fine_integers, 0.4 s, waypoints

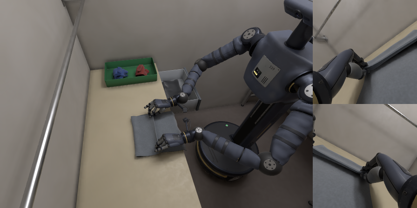R 699 -44 835, 69 20 -69, 70 0 71, 0, tips 14 38 124, 21 49 125, 3 48 126, -12 47 121, -28 88 110. L 698 159 835, 70 5 -71, -71 0 -70, 0, tips 15 -36 125, 21 -49 125, 5 -48 125, -12 -46 122, -27 -86 110. Base. Camera 784 537 1636, -13 -63 -76, -98 19 0
69903,-4380,83501,17326,18880,9311,0,1423,3781,12443,2148,4870,12515,331,4755,12571,-1220,4678,12150,-2793,8826,10955,69822,15862,83502,-17671,17276,-6747,0,1455,-3639,12496,2097,-4917,12527,469,-4783,12548,-1227,-4645,12192,-2720,-8579,10965,0,0,0

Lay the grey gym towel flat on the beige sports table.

69782,-4620,83417,17406,18795,9311,89,1980,7404,10535,1809,2782,11448,515,3679,11938,-1225,4691,12157,-2777,8849,10974,69753,15870,83401,-17572,17207,-6859,0,1995,-7460,10514,1888,-2926,11540,503,-3653,11919,-1226,-4719,12190,-2719,-8582,10963,-66,0,-4
